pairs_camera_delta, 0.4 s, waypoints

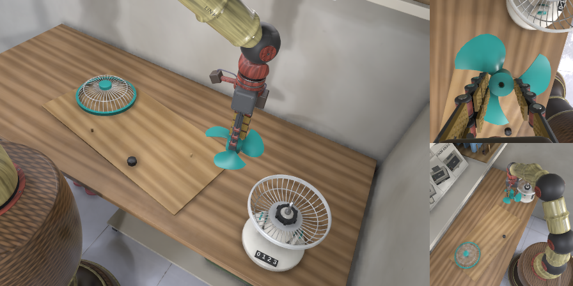R 56 -15 885, -13 68 72, -30 67 -68, 40. Camera 866, 12 -68 -72

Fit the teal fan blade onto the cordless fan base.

position x=+97 y=+68 z=-87 rotation rx=+3.5 ry=-17.8 rz=-18.8 grip=-9
